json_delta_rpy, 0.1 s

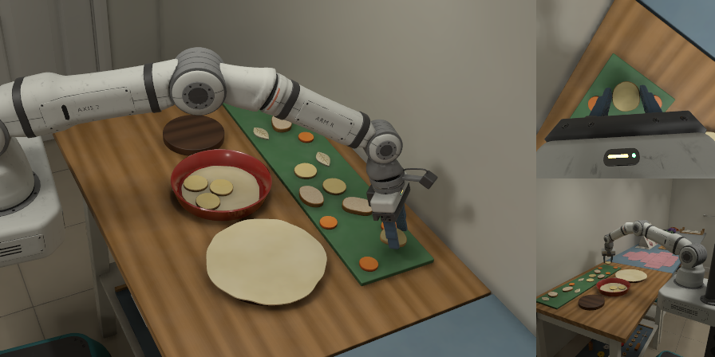R 811 -280 67, 22 -22 -95, -71 -70 0, 50. Base. Camera 77 -1245 1125, 32 72 -62, 93 -37 5

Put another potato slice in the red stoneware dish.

{"arm": {"position": {"x": -15.4, "y": 15.7, "z": 0.9}, "rotation": {"roll": 0.0, "pitch": 0.0, "yaw": -1.9}, "grip": 0.45}}
